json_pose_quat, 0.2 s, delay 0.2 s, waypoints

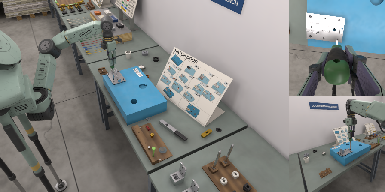R 696 184 273, 0 1 -100, 11 -99 -1, 30. Base. Camera 349 -979 1042, 33 67 -67, 89 -45 0
{"arm": {"position": [0.696, 0.184, 0.273], "rotation": [0.003, -0.998, -0.056, -0.002], "gripper": 0.030}, "base": [0.000, 0.000, 0.000]}

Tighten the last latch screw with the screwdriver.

{"arm": {"position": [0.697, 0.184, 0.273], "rotation": [0.003, -0.859, -0.512, -0.003], "gripper": 0.001}}
